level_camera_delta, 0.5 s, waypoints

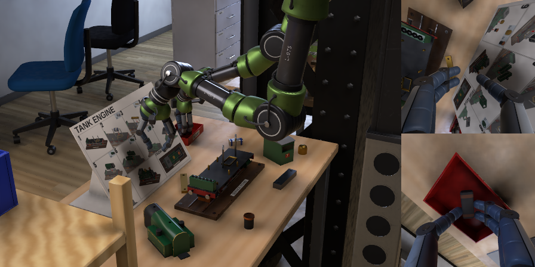R -83 874 1917, -6 99 13, 42 14 -90, 20, tips 0 -19 145, 12 18 147, -12 18 146. L -143 741 1514, 0 100 -1, -99 0 14, 29, tips 0 24 145, 12 -22 147, -12 -23 147. Base. Camera 1756, -1 42 91, 100 2 0

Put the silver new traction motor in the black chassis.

R530440490500500499512t500495500i500505500m500505500 L568586538501479501505t500502500i500498500m500498500 B500500500
